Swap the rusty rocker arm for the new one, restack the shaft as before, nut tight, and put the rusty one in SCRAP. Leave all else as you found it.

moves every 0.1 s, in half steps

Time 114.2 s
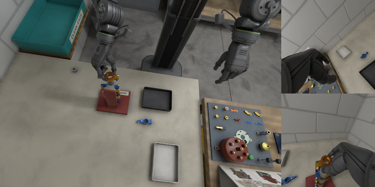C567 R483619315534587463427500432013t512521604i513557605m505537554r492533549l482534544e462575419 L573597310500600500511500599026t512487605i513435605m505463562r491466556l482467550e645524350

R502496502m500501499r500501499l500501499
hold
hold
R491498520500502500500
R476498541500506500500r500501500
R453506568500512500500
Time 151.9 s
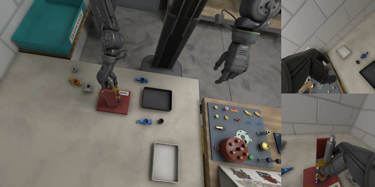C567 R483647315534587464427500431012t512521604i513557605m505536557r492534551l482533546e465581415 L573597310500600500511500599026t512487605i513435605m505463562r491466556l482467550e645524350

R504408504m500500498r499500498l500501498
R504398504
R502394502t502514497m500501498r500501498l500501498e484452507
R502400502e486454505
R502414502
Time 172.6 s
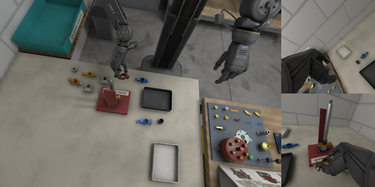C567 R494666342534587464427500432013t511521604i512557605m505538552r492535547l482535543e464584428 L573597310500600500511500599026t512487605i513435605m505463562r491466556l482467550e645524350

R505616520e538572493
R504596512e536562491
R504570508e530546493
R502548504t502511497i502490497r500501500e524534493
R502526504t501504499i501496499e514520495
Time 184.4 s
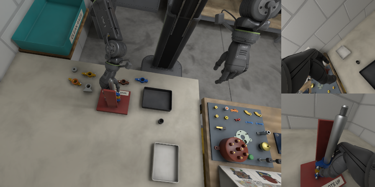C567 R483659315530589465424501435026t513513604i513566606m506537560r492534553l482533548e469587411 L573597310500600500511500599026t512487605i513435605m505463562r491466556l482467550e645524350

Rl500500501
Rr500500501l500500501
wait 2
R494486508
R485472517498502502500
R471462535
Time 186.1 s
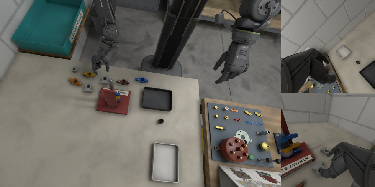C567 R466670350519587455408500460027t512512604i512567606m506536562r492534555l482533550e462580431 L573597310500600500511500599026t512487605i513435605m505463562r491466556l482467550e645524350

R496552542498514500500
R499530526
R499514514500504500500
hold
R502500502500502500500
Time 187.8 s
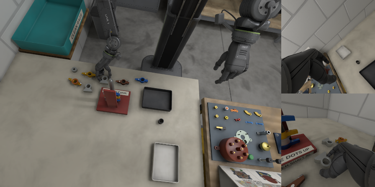C567 R468683348518587454407500463027t512512604i512567605m506536562r492534555l482533550e469593428 L573597310500600500511500599026t512487605i513435605m505463562r491466556l482467550e645524350

Rt500503500i500497500
Rt500509500i500491500
Rt500512500i500488500
Rt500511500i500488500
Rt501502500i501495499
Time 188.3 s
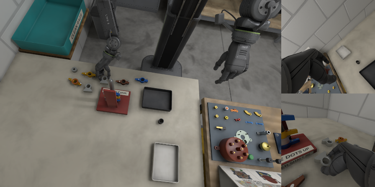C567 R468683348518587454407500463016t512519605i512560606m506536562r492534555l482533550e469593428 L573597310500600500511500599026t512487605i513435605m505463562r491466556l482467550e645524350

Rt501509497i502488496m500500498r500500498l500500498
Rt502517495i503482494m500500497
Rt502519494r500500497l501500498
R502496502t502521494i503482494m500500497l501501498
R502482502m500500497r500500498
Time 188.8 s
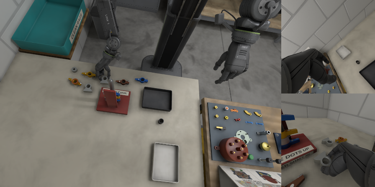C567 R468683348518587454407500463015t513519604i512558605m506536559r492534553l482533548e469593428 L573597310500600500511500599026t512487605i513435605m505463562r491466556l482467550e645524350

R502466500i503481494r500500498l500500498
R502440498m500500497r500500498l500500498
R502416496e468438505
R504392490498500500500m500500498r500500498l500500498
R507376482496500498500
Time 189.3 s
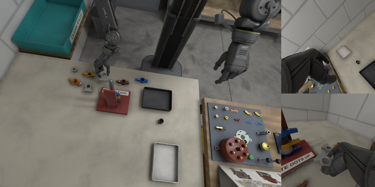C567 R468672347518587453407500463015t512520604i513558605m506536555r492534550l482534545e464585429 L573597310500600500511500599026t512487605i513435605m505463562r491466556l482467550e645524350

R511368474m500501498r500501498l500501498
R513364470496500498500
R513362468
R511364470496500498500
R511364470496500498500r500501499
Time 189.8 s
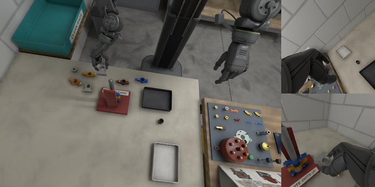C567 R470645341519585451407500464015t512520604i513558605m506537553r492535548l482535543e459570431 L573597310500600500511500599026t512487605i513435605m505463562r491466556l482467550e645524350

R511364470496500498500
R513364466496500498500
R517368463494502500500
R528388445494502498500
R543414428
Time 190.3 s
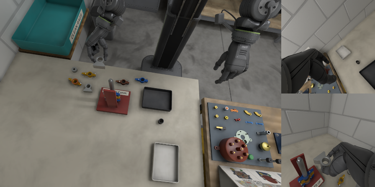C567 R472619333519584449406500465015t512520604i513558605m506537553r492536547l482535543e458562431 L573597310500600500511500599026t512487605i513435605m505463562r491466556l482467550e645524350

R553460414496500498500e519568425
R557496412496500498500e527576415
R551518428496500500500
R540522449496500500500
R525514473
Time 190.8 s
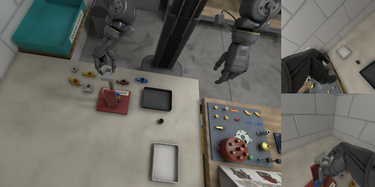C567 R481616318520583447406501465015t512520604i513558605m506537553r492536547l482535543e462575418 L573597310500600500511500599026t512487605i513435605m505463562r491466556l482467550e645524350

R514508489
hold
hold
hold
hold
hold
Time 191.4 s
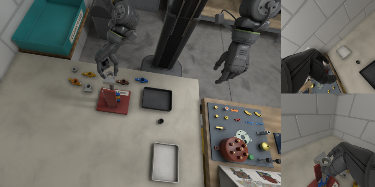C567 R483618316520582446406500465015t512520604i513558605m506537553r492536547l482535543e463577416 L573597310500600500511500599026t512487605i513435605m505463562r491466556l482467550e645524350

hold
hold
R502510502498508500500
R502524502498516500500
R504540502498516500500
R504548502
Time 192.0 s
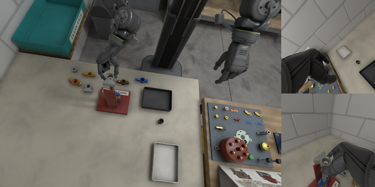C567 R483622315517581445404500471015t512520604i513558605m506537553r492536547l482535543e464579415 L573597310500600500511500599026t512487605i513435605m505463562r491466556l482467550e645524350

R502552502
R502554502
R502558502
R502566504
R502580502
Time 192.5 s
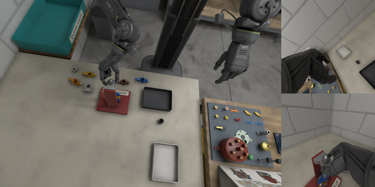C567 R483634316516581444404500472015t512520604i513558605m506537553r492536547l482535543e467584414 L573597310500600500511500599026t512487605i513435605m505463562r491466556l482467550e645524350

R502594502e522538493
R504596502e524540489
R502588502
R502570502
R502550502t503515496i502486496
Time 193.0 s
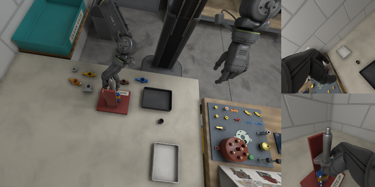C567 R483652315516581444404500472015t512519604i513558605m506537553r492536547l482535543e471592413 L573597310500600500511500599026t512487605i513435605m505463562r491466556l482467550e645524350

Rt501505499i501495499
Rt500499500i500501500
Ri500501500
Rt500498500i500502500
Rt500498500i500502500
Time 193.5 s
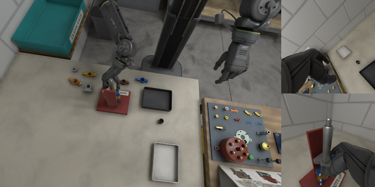C567 R483654315516581444404500472019t512517604i513560605m506537553r492536547l482535543e472593413 L573597310500600500511500599026t512487605i513435605m505463562r491466556l482467550e645524350

R502498502t500495500i500506500m500500501r500500501l500500501
Rt500494500i500507500m500499505r500499504l501498502
Rm500499507r500499503l500498504
Rr500499505l500499503
Rm499500505l500500502
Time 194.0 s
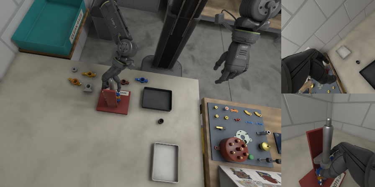C567 R483654315516581444404500472028t512511604i513567605m506536559r492534552l482533547e472593413 L573597310500600500511500599026t512487605i513435605m505463562r491466556l482467550e645524350

Rr500499504l500500501
Rr500500502l500500501
Rr500500502l500500501
Rl500500501
Rl501500502
hold
R500492508
R497478518l500500501
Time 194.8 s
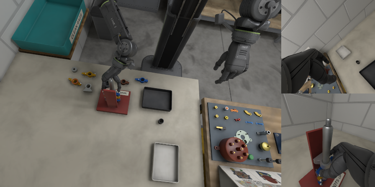C567 R483654316516581444404500472028t512511604i513567605m505536562r492534556l483533549e472593413 L573597310500600500511500599026t512487605i513435605m505463562r491466556l482467550e645524350

R491472530502498492500
R480476541507496478500
R472484545511494466500
R466494547514492458500
R466502543514492454500t500501500
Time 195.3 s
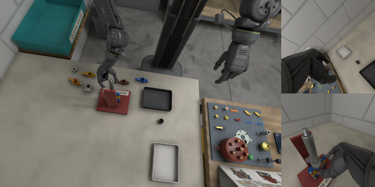C567 R479651323529581449406515470029t512511604i513568605m505536562r492534556l482533550e466585419 L573597310500600500511500599026t512487605i513435605m505463562r491466556l482467550e645524350

R463512539512490454500
R461520537512488454500
R459524536512486454500
R454528540510486454500i500499500
R448530542508486454500
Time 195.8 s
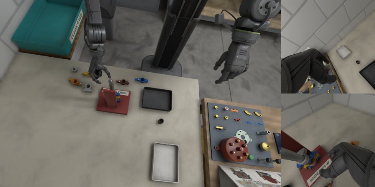C567 R472655331558571460419547465028t512511604i513567605m505536562r492534556l482533550e462577423 L573597310500600500511500599026t512487605i513435605m505463562r491466556l482467550e645524350

R438536550504484458500
R428542557499480464500
R426546565491476478500t500501500
R425548569484476495500
R436542566479478515500
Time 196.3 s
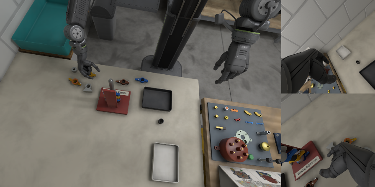C567 R457664343577556469436561453027t513512604i513567605m505536562r492534556l482533550e464583425 L573597310500600500511500599026t512487605i513435605m505463562r491466556l482467550e645524350

R446536558481480531500
R456528548483484539500i500499500
R466524541484486543500
R473520535484488545500
R475516533484488545500
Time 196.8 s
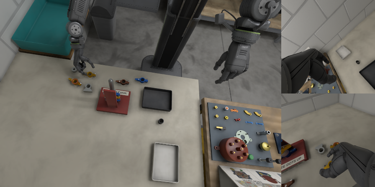C567 R449670352565570469429539441026t513512604i513566605m505536562r492534556l482533550e464586432 L573597310500600500511500599026t512487605i513435605m505463562r491466556l482467550e645524350

R477516531484490545500
R479514529484490545500
R481516527486490546500
R481514527486492546500
R483512523489492538500
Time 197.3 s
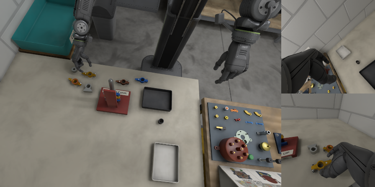C567 R443674357543583465426510433026t513512604i513566605m505536562r492534556l482533550e466588439 L573597310500600500511500599026t512487605i513435605m505463562r491466556l482467550e645524350

R489508518493496524500
R494504510
hold
hold
R502498502
hold
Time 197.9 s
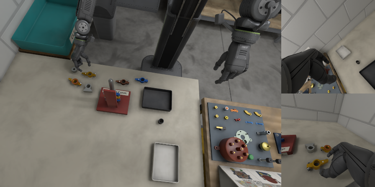C567 R441676359535586463427500432026t513512604i513566605m505536562r492534556l482533550e468591443 L573597310500600500511500599026t512487605i513435605m505463562r491466556l482467550e645524350

hold
R516504489
R527510477500502502500
R533520469
R529528471
R521534481
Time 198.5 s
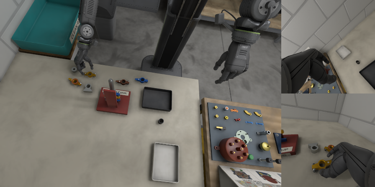C567 R445679355534587463427500432026t513512604i513566605m505536562r492534556l482533550e468591438 L573597310500600500511500599026t512487605i513435605m505463562r491466556l482467550e645524350

R512534490
R506524498
hold
hold
Rt500503500i500497500
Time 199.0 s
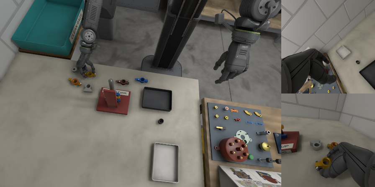C567 R446683353534587463427500432026t513512604i513566605m505536562r492534556l482533550e471597437 L573597310500600500511500599026t512487605i513435605m505463562r491466556l482467550e645524350

Rt500508500i500492500
Rt500512500i500488500
Rt500511500i500489500
Rt500501500i500498500
Rt501505499i501493498m500500499r500500499l500500499
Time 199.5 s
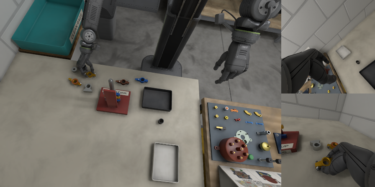C567 R446683353534587463426500432014t512520605i513558606m505536562r492534556l482533550e471597437 L573597310500600500511500599026t512487605i513435605m505463562r491466556l482467550e645524350

Rt501511497i502488496m501500497r500500497l500500498
R502498502t501514496i502486495
R502496502t501516496i502485496m500500497l501500498
R502482502m500500497r500500498l501500498
R504464498502500498500r500500498
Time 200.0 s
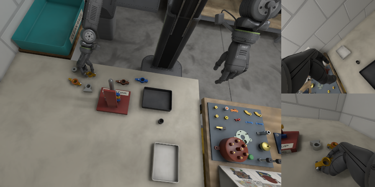C567 R446683353534587463426500432013t512521604i514556605m505536558r492534552l483533547e471596437 L573597310500600500511500599026t512487605i513435605m505463562r491466556l482467550e645524350

R506442492508500490500m500500497r499500498l500500498
R508428492517500481500
R508422492523500475500t502515496m500500497r500500498l500500498
R508422496525500475500
R512424494525502475500
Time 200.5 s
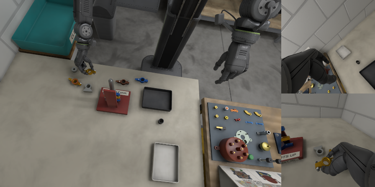C567 R448672351542586470428512432013t512521604i514556606m505536554r492534550l482533545e461576428 L573597310500600500511500599026t512487605i513435605m505463562r491466556l482467550e645524350

R520416489527500473500m500501499r500501498l500501499
R529404481529500471500
R537392473529500471500
R545384470529500473500
R547380468523498477500
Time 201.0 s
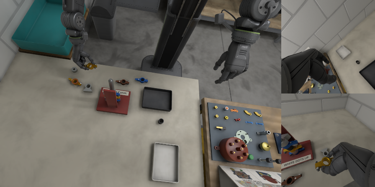C567 R454653348559579487432540438013t512521604i514556606m505537553r492535548l482534544e458562426 L573597310500600500511500599026t512487605i513435605m505463562r491466556l482467550e645524350

R551378466517498483500
R551378464508498492500t503515496i501485495r499501499l500501499
R555380462500498502500
R558388456490498512500
R562398448481498519500
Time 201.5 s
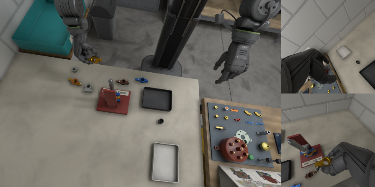C567 R464629340563577491435546440013t514521604i512556605m505537553r491535547l482535543e457557429 L573597310500600500511500599026t512487605i513435605m505463562r491466556l482467550e645524350

R564422440475498527500
R564444434471498531500
R561464432469498533500
R558476434469498533500e504502454
R554486438469500533500
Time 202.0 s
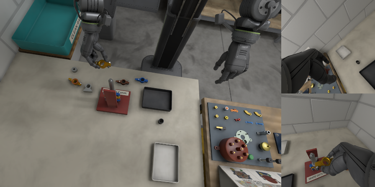C567 R474619328548585479429523433013t514521604i512556605m505537553r491535547l482535543e458557425 L573597310500600500511500599026t512487605i513435605m505463562r491466556l482467550e645524350

R552490440469498533500
R544494448477500523500t500515496r500501500
R536496457485500513500
R523498473
R515498485
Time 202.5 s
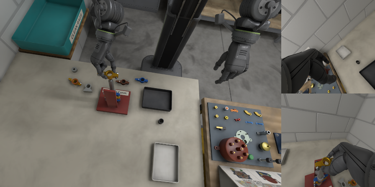C567 R483618316533588465427500431013t513521604i512556605m505537553r491536547l482535543e459558416 L573597310500600500511500599026t512487605i513435605m505463562r491466556l482467550e645524350

hold
hold
hold
hold
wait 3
R500514500498500498500
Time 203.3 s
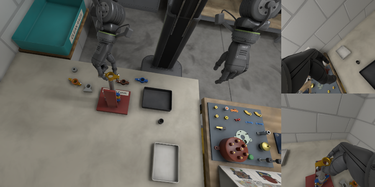C567 R484618315533587465427500431013t513521604i512556605m505537553r491536547l482535543e460559415 L573597310500600500511500599026t512487605i513435605m505463562r491466556l482467550e645524350

R498528500496498498500
R498546500
R500552500
R502556502
R504558502
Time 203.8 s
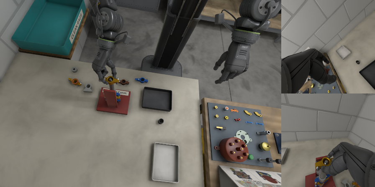C567 R483626315535586464428500431013t513521604i512556605m505537553r491536547l482535543e460562414 L573597310500600500511500599026t512487605i513435605m505463562r491466556l482467550e645524350

R502568502
R502578502
R502588502e515534473
R502588502t500515496
R502574502500502500500
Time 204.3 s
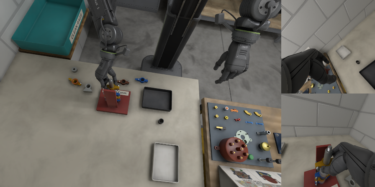C567 R483640315535586464428500431013t513521604i512556605m505537553r491536547l482535543e463568409 L573597310500600500511500599026t512487605i513435605m505463562r491466556l482467550e645524350

R502554504t500512497i502489497
R502530504t501504499i501496499
Rt501499500i500501500
Rt501499500i500501500
Rt500498500i500502500
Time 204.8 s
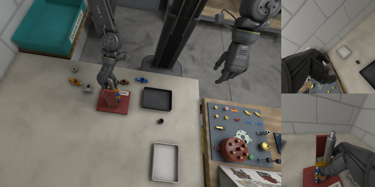C567 R483649315534586463427500431017t512518604i513559605m505537553r491536547l482535543e464571408 L573597310500600500511500599026t512487605i513435605m505463562r491466556l482467550e645524350

Rt500498500i500502500
Rt500494500i500506500m500500501r500499501l500500501
Ri500507500m500499505r500500503
Ri500505500m500499506r500498505l500498504
Rm500499506r500499503l500499503
Rm500500505r500498503l501499505
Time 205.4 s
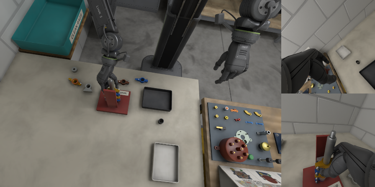C567 R483649315534586463427500431025t512513604i512565605m505536559r491534551l481534546e464571408 L573597310500600500511500599026t512487605i513435605m505463562r491466556l482467550e645524350

Rr500499503
Rl501499502
Rl500500501
Rr500500502l500500501
Rl500500501
hold
R498490506
R491476514
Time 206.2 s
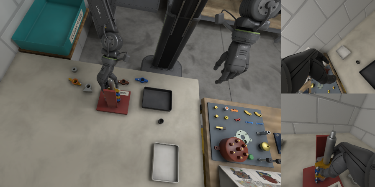C567 R483649315534586463427500431025t512513604i512565605m505536562r492533556l482533550e464571408 L573597310500600500511500599026t512487605i513435605m505463562r491466556l482467550e645524350

R485462531
R480452553
R491448580
R514446601
R546456602500498498500
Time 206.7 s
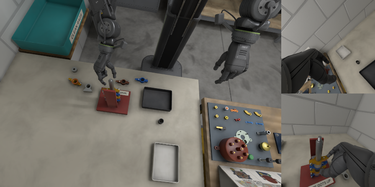C567 R480641326534586463427499431025t512513604i512565605m505536562r492533556l482533550e459565419 L573597310500600500511500599026t512487605i513435605m505463562r491466556l482467550e645524350

R579476581
R599504538
R605534488500498500500e518540435
R602556448t500501500e532556399
R599568426e544564386
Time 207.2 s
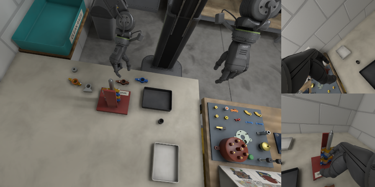C567 R497642332535586463428500431025t512513604i512565605m505536562r492533556l482533550e460568417 L573597310500600500511500599026t512487605i513435605m505463562r491466556l482467550e645524350

R597570420e558568382
R597570420
R597570422i500499500
R597570420
R597570420
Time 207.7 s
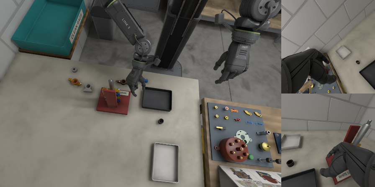C567 R516656315535586464428500430024t513514604i512565605m505536562r492533556l482533550e473581396 L573597310500600500511500599026t512487605i513435605m505463562r491466556l482467550e645524350

R595572417e607562414
R593570419e613556420
R591568423
R578556435
R560542450
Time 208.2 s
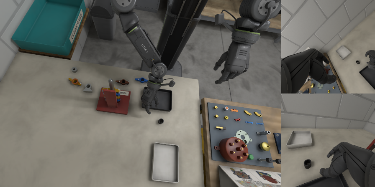C567 R534671299535586464428500430024t513514604i513565605m505536562r492533556l482533550e495593381 L573597310500600500511500599026t512487605i513435605m505463562r491466556l482467550e645524350

R539526467
R521514483
R510508494500500500500
hold
hold
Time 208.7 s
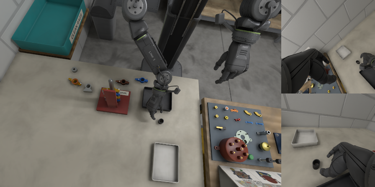C567 R539674295535586464428500430024t513514604i513565605m505536562r492533556l482533550e503596378 L573597310500600500511500599026t512487605i513435605m505463562r491466556l482467550e645524350

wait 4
R500498502
R498498502
hold
hold
hold
R514506489
